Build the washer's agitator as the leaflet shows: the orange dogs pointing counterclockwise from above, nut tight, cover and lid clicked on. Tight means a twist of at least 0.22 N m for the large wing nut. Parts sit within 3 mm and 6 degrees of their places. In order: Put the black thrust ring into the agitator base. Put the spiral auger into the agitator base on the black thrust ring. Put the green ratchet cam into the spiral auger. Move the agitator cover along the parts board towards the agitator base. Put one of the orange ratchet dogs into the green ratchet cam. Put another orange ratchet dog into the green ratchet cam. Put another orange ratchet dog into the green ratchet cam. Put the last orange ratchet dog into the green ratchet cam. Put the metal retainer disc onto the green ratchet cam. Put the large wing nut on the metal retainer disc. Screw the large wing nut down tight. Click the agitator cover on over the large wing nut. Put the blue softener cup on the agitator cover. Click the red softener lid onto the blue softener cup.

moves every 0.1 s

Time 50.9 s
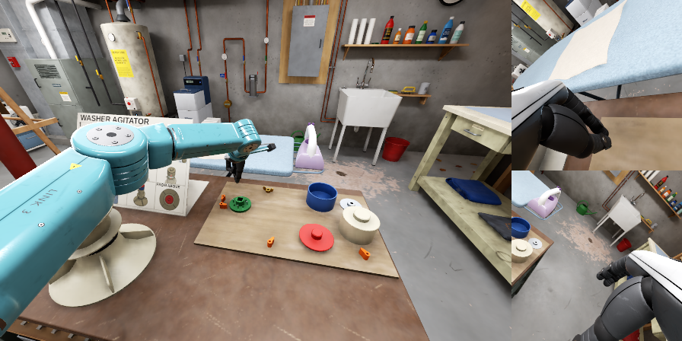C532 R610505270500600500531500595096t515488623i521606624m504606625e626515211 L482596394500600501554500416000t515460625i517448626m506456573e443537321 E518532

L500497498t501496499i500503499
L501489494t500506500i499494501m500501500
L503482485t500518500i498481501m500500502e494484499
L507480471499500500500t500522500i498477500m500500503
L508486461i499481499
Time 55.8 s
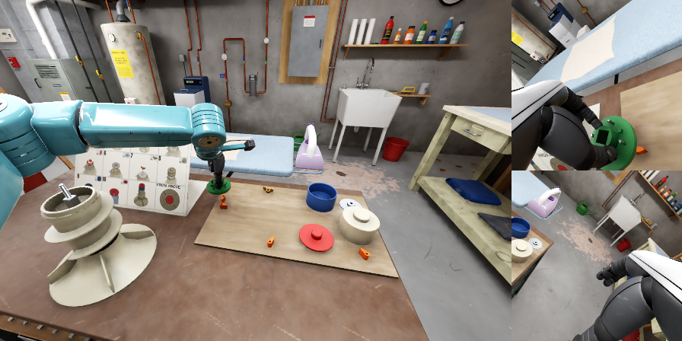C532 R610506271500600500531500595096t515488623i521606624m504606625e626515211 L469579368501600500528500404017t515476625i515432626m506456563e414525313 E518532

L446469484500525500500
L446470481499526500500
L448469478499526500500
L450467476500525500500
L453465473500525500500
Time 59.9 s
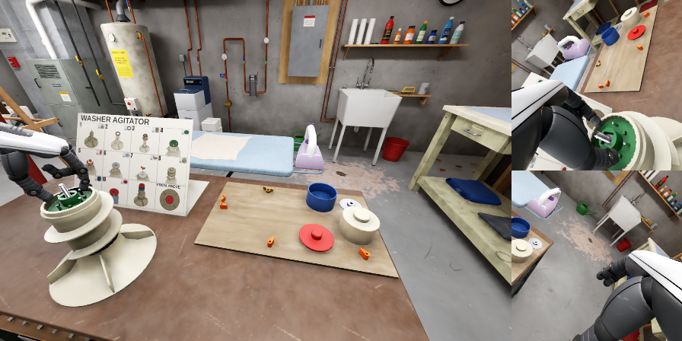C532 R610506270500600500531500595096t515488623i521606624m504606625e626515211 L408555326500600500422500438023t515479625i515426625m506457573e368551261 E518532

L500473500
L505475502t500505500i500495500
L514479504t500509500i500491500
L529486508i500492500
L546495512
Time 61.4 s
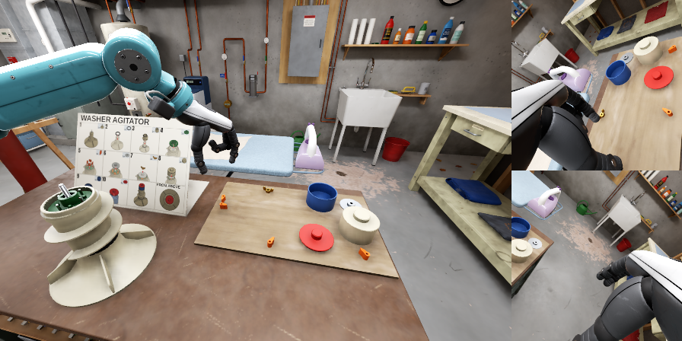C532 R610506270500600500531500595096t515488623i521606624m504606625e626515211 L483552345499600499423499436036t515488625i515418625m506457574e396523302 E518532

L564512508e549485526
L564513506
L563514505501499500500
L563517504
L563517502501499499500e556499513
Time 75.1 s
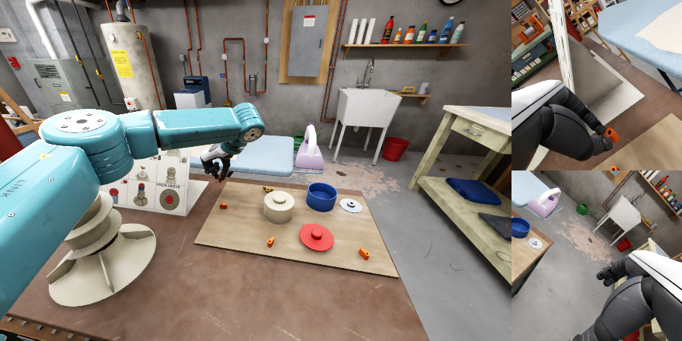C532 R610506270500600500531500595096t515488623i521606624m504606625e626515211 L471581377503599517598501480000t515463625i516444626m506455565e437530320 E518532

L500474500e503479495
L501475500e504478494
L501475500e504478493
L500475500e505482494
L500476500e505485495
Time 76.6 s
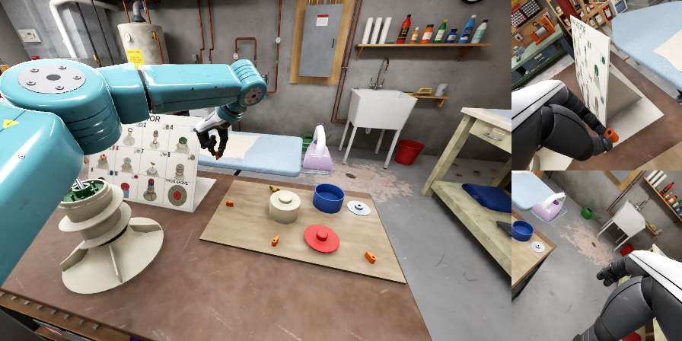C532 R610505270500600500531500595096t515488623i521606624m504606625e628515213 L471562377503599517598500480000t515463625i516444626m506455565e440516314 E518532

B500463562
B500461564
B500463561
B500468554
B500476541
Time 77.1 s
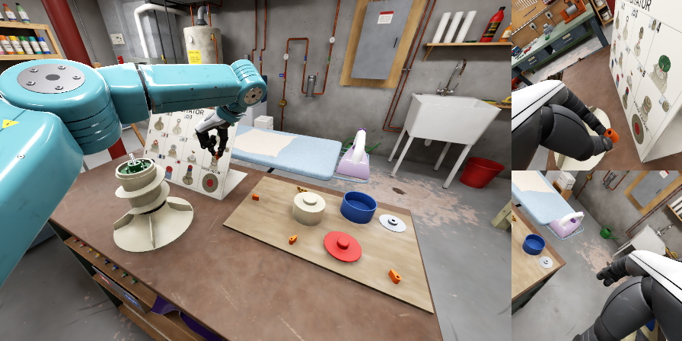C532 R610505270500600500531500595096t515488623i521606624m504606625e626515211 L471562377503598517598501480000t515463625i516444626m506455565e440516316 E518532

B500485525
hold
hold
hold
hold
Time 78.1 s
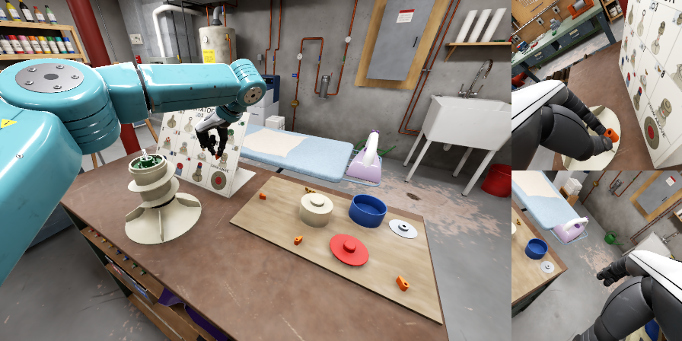C532 R610505270500600500531500595096t515488623i521606624m504606625e626515211 L471561377503599517598501479000t515463625i516444626m506455565e439515315 E518532

L479475496500525500500
L472475495500533500500
L468475495500537500500e437494478
L467477495500538499500t502492498e439502476
L467480495499539499500e443510475
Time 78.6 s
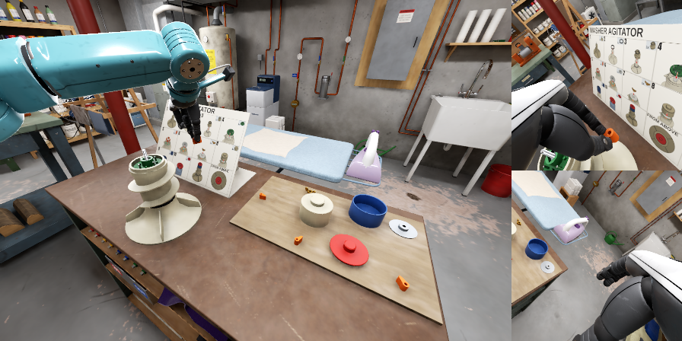C532 R610505270500600500531500595096t515488623i521606624m504606625e626515211 L457547374512598512569501427000t515463625i516444626m506455565e410512306 E518532

L467482496499539500500e450515475
L467485496500539500500e458518477
L468487495500539500500e465519479
L468490495500539500500
L468493496500539500500
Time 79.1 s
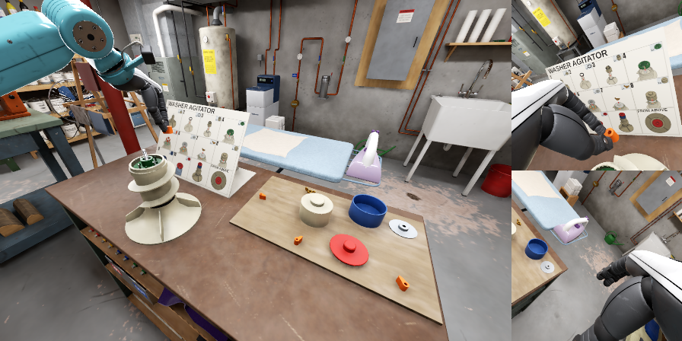C532 R610505270500600500531500595096t515488623i521606624m504606625e626515211 L440539371518598501504500400000t516463625i516444626m506455565e389521294 E518532

L470502496500537500500
L473510497500533500500
L483518498500521501500
L494523499
L500523499
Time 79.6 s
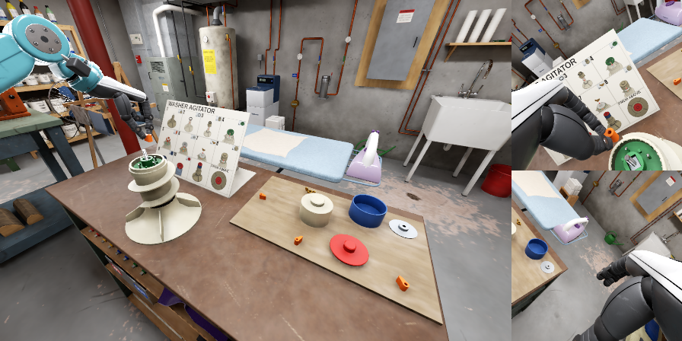C532 R610505270500600500531500595096t515488623i521606624m504606625e626515211 L429544370516598493459500409000t516463625i516444626m506455565e384528292 E518532

L501520500
L500518500
L500516500
L500510500
hold
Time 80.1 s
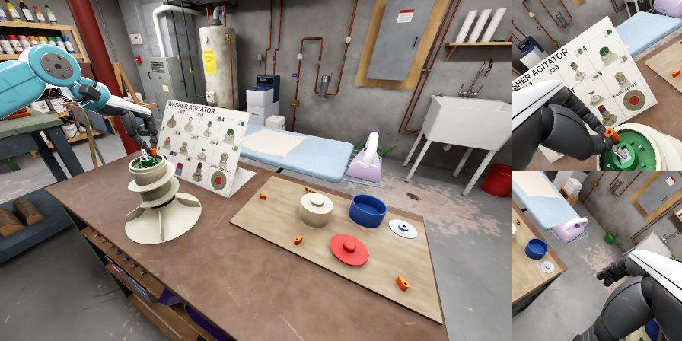C532 R610505270500600500531500595096t515488623i521606624m504606625e626515211 L429554369516599493459500409000t516463625i516444626m506455565e382532290 E518532

hold
hold
L500501500500502499500
L500502500500503499500
L500503500
L500503500
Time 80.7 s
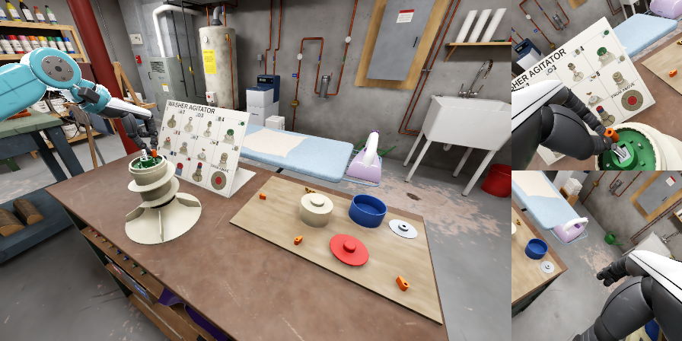C532 R610505270500600500531500595096t515488623i521606624m504606625e626515211 L429555369516598492457500410000t516463625i516444626m506455565e382532290 E518532

hold
hold
hold
Lt500496499i500504499
Lt500499500i500501500
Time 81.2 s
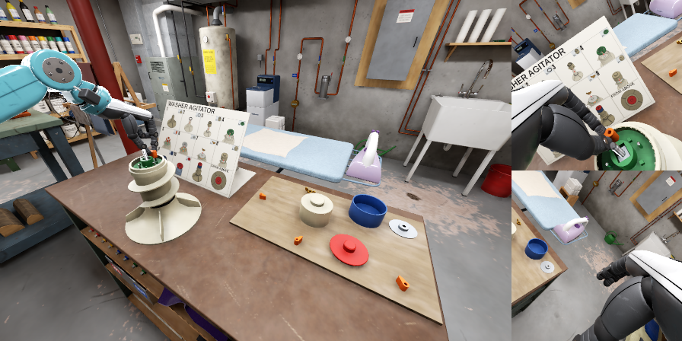C532 R610505270500600500531500595096t515488623i521606624m504606625e626515211 L429556369516598492457500410000t516463625i516443626m506455565e382533290 E518532

Lt500501500i500499500
Lt500502500i500499500
Lt500502500i500498500
Lt500503500i499497500
Lt500504499i499496499m500500502
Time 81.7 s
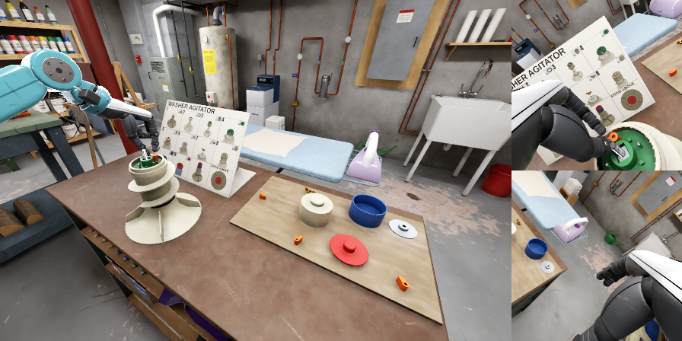C532 R610505270500600500531500595096t515488623i521606624m504606625e626515211 L429556369516598492457500410003t515466625i516441626m506455565e382533290 E518532

Lt500502499i500497499m500499504
Lm500501506
Lm500500504
L500495500
L500485500i500501500m500500502e503492501
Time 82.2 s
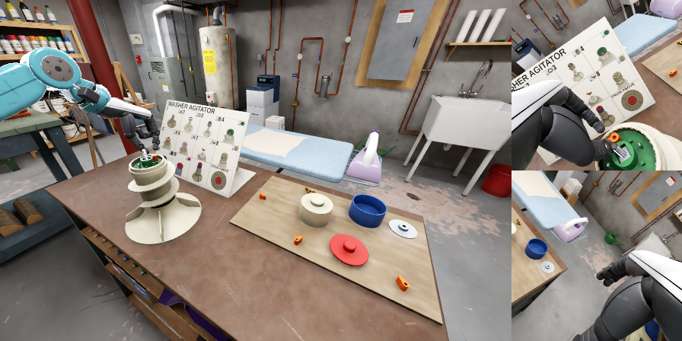C532 R610505270500600500531500595096t515488623i521606624m504606625e626515211 L429554369516598492457500410006t515467624i516438625m507455571e382532290 E518532

L501477500t500503500i500497500e505489503
L502474500e507488505
L512485501501501502500i499497500m500500502e508490507
L530506504502502504500e509495509
L545524506502503505500e512496512
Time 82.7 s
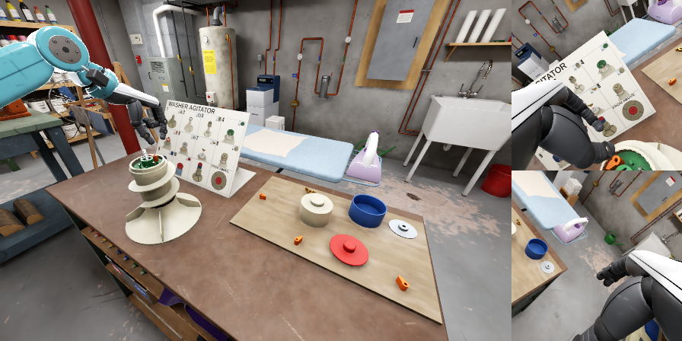C532 R610505270500600500531500595096t515488623i521606624m504606625e626515211 L437549371512599494455500411010t515470624i515436625m507456573e386527293 E518532

L551532507503503506500m500501501e515497515
L552533507504503506500
L553534506504504505500
L554533506503504505500
L555532507503503506500
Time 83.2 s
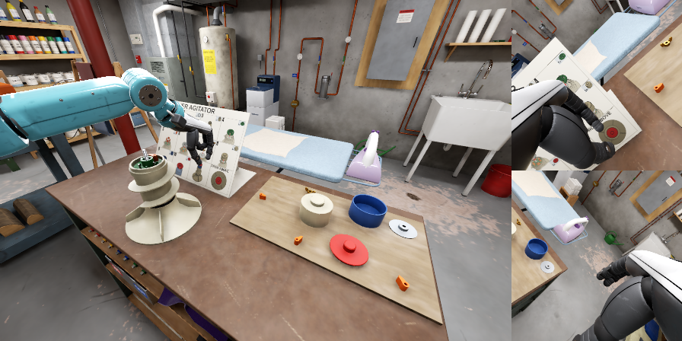C532 R610505270500600500531500595096t515488623i521606624m504606625e626515211 L465567375501600499449499414009t515470624i515436625m507456574e397526304 E518532

L555531507504503506500e538496523
L556530507505504506500
L556528507505504506500
L556528507504503506500
L552530507504503505500
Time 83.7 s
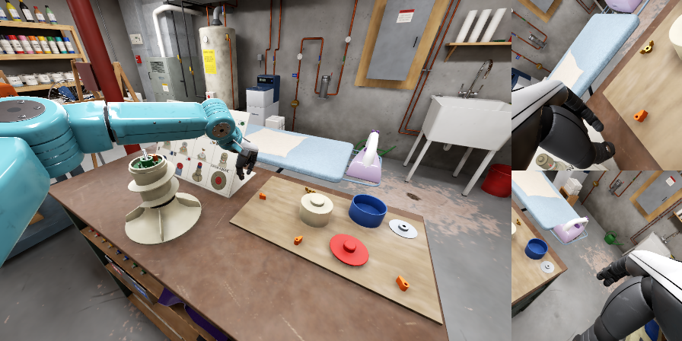C532 R610505270500600500531500595096t515488623i521606624m504606625e626514211 L494582379490599506444499417009t515470624i515436625m507456574e421526316 E518532

L546533506504503504500e547510512
L533532504503502503500
L518527503502501502500
L506519502
L501508501
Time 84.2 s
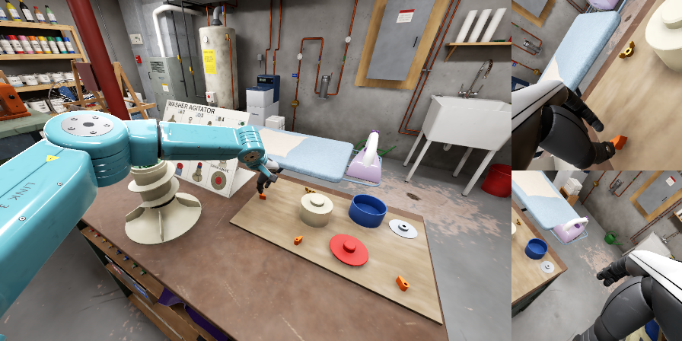C532 R610505270500600500531500595096t515488623i521606624m504606625e626515211 L506596380485598510442499419009t515470624i515436625m507456574e437533320 E518532

hold
hold
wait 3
L500499501
hold
hold
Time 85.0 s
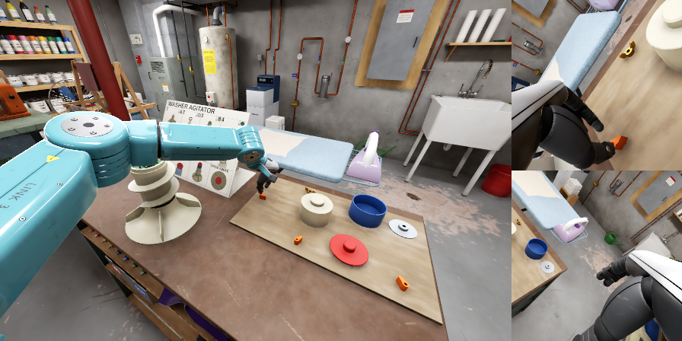C532 R610505270500600500531500595096t515488623i521606624m504606625e626515211 L506596381486598510442500419009t515470624i515436625m507456574e437533320 E518532

hold
L500508500
L500515500501499500500
L500518500
L500515499
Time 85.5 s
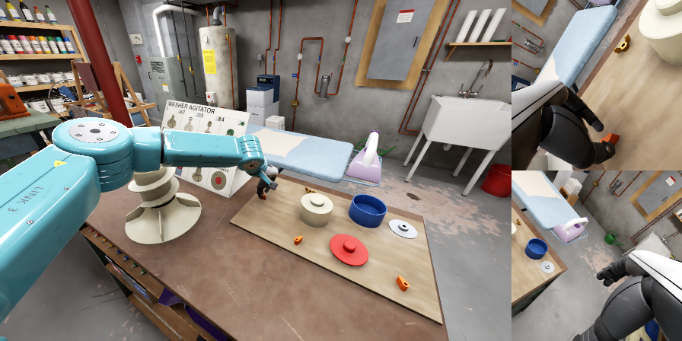C532 R610505270500600500531500595096t515488623i521606624m504606625e626515211 L506601381486598510442500418009t515470624i515436625m507456574e438535321 E518532

L500509500
hold
hold
Lt500498500i500503500
Lt500496500i501505500
hold
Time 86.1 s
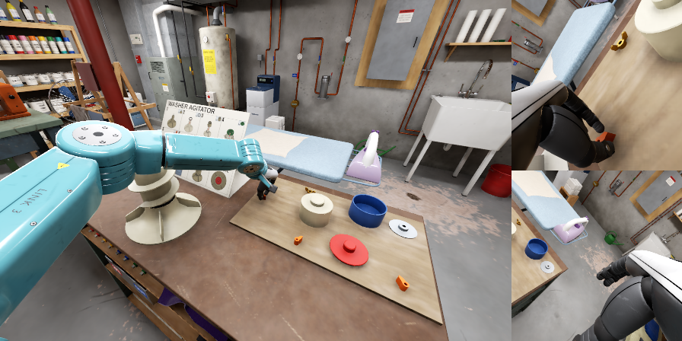C532 R610505270500600500531500595096t515488623i521606624m504606625e626515211 L506603381486598511442500418006t515468624i516439625m507457574e438536321 E518532

Lt500496500i501505500
Lt500496500i501505500
Li500505500
Lt499496500i500505500
Lt500499500i500502500
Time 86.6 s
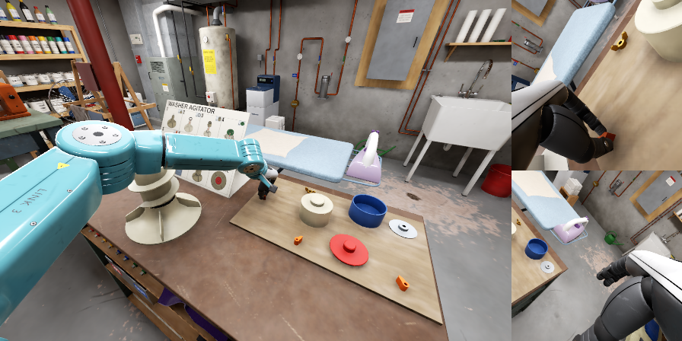C532 R610505270500600500531500595096t515488623i521606624m504606625e626515211 L506603381486598511442500418000t515465625i516444626m507457574e438536321 E518532

Lt500495499i501505498m500500498
Lt501494498i501506497m500500497
Lt501492497i501508497m500500497
Lt501492498m500500497
L500499500m500500497
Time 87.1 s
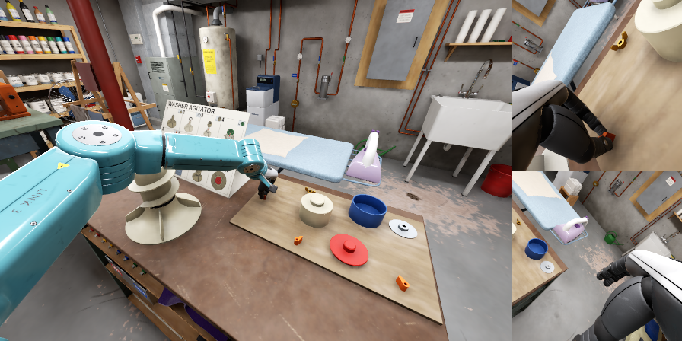C532 R610505270500600500531500595096t515488623i521606624m504606625e626515211 L506603381486598511442500418000t515464624i516445625m507456571e438536321 E518532

L500493500m500500497
L500487500m500500497
L500485499
L500487499m500500497e500491499
L500492500
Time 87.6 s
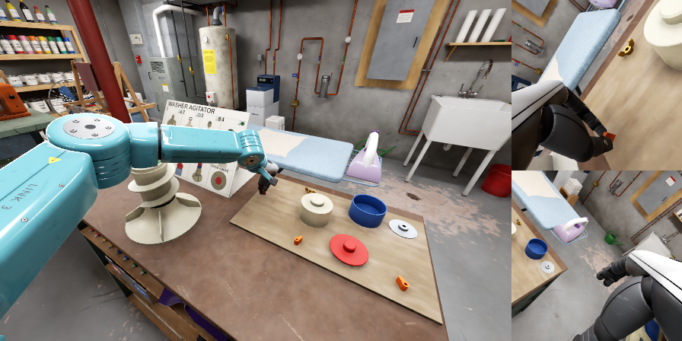C532 R610505270500600500531500595096t515488623i521606624m504606625e626515211 L506597381486598511442500418000t515464624i516445625m507456566e437533320 E518532

hold
hold
L494489499m500499499
L487476496500499500500
L476464493500498500500
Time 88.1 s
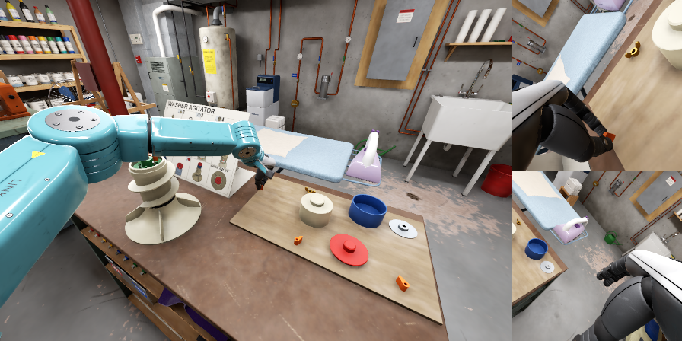C532 R610505270500600500531500595096t515488623i521606624m504606625e626515211 L504592380486598511443500418000t515464625i516445625m507455565e434530319 E518532

L466458490500498500500e465477489
L459454488499498500500e460475485
L457453487499497500500
L455453486499497500500
L454456486499497500500
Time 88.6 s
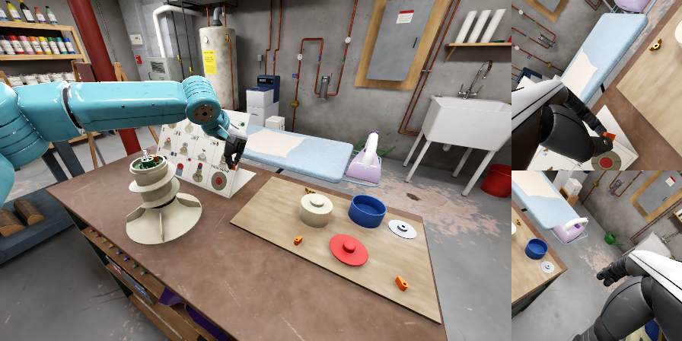C532 R610506271500600500531500595096t515488623i521606624m504606625e626515211 L481567373486599510447501415000t515464625i516445625m507455565e414520312 E518532

L452457486499497500500
L449459484499497501500
L446463483499496501500e465496473
L445467483499496501500e467500473
L443472483499496501500e467507473
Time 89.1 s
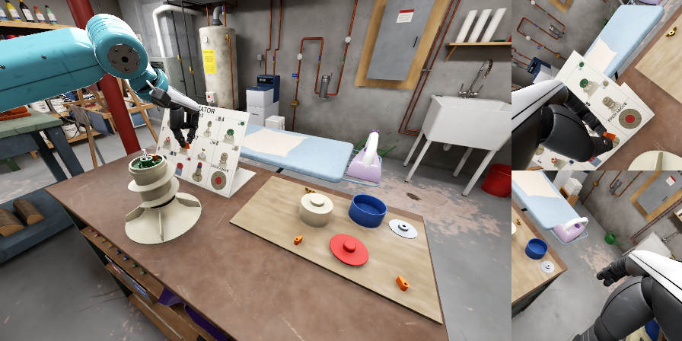C532 R610505270500600500531500595096t515488623i521606624m504606625e626515211 L453546364485599509452501412000t515464625i516445625m507455565e394518298 E518532

L441477483499496500500e469512474
L441484482499496500500e471516474
L446493484499497501500e475520477
L465509490e483522486
L486522496
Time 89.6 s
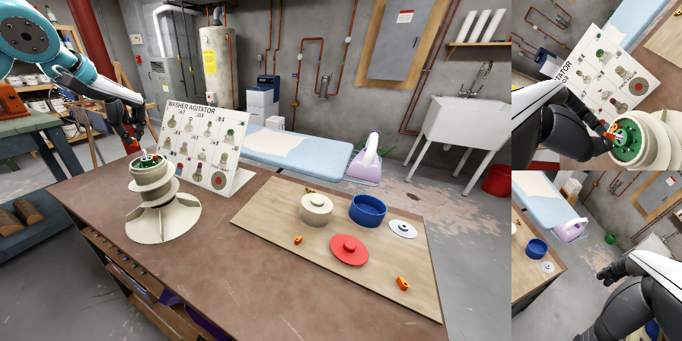C532 R610505270500600500531500595096t515488623i521606624m504606625e626515211 L429542357485599508457501410000t515464625i516445625m507455565e380527286 E518532

L497525500
L500521500500499500500
L500519500
L500517500
L500510500
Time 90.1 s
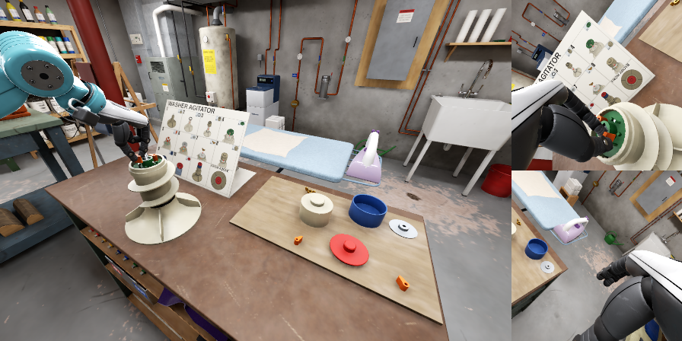C532 R610505270500600500531500595096t515488623i521606624m504606625e626514211 L428554356485599507457500410000t515464625i516445625m507455565e378533284 E518532

L500504500
hold
hold
L500501501500501500500
L500503501
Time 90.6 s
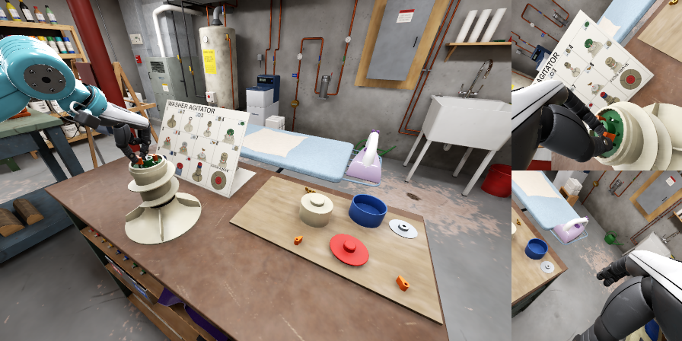C532 R610505270500600500531500595096t515488623i521606624m504606625e626514211 L428554356485599507457500410000t515464625i516445625m507455565e377533283 E518532

L500504500500501501500
L500504500
L500502500500500500500
hold
hold
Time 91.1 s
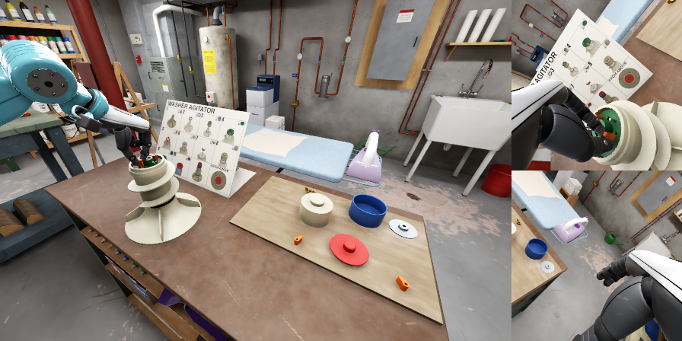C532 R610505270500600500531500595096t515488623i521606624m504606625e626514211 L428556356484598508456500410000t515464625i516445625m507455565e377534283 E518532

Lt500496499i500504499
Lt501500500i500501500
Lt500501500i500499500
Lt500502500i500498500
Lt500502500i500497500
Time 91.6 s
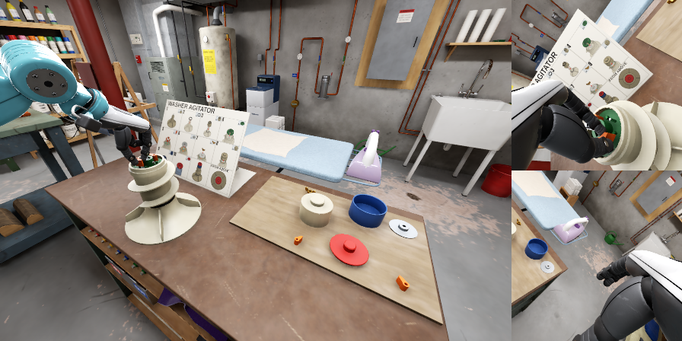C532 R610505270500600500531500595096t515488623i521606624m504606625e626514211 L428556356484598508456500410001t515465625i516444626m507455565e377534283 E518532

Lt500503500i500497500
Li499496500
Lt500501500
Li499496500
hold
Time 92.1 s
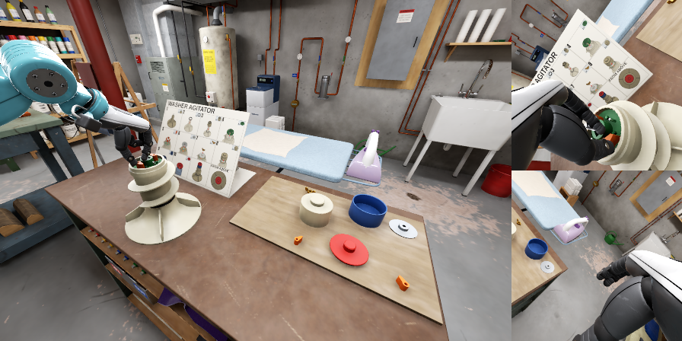C532 R610505270500600500531500595096t515488623i521606624m504606625e626514211 L428556356484598508456500410005t515468625i516441625m507455565e377534283 E518532

L500495500
L500485500
L502477500t500503500i499496500m500500502
L505475499500499500500i500497500m500499504
L517486497500495500500m500501506
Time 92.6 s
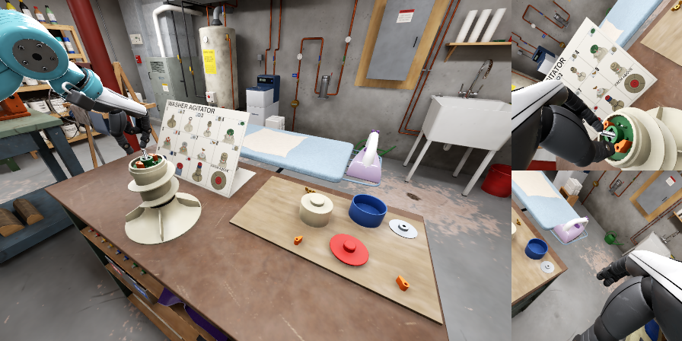C532 R610505270500600500531500595096t515488623i521606624m504606625e626514211 L430547356484599507458500409010t515470625i515436625m507455567e379530285 E518532

L535505494500490500500m499500504e512485512
L550520491500486500500e519481518
L556527489500485500500m500500502
L558530488500484500500m500500502
L558530489500484500500m500500502
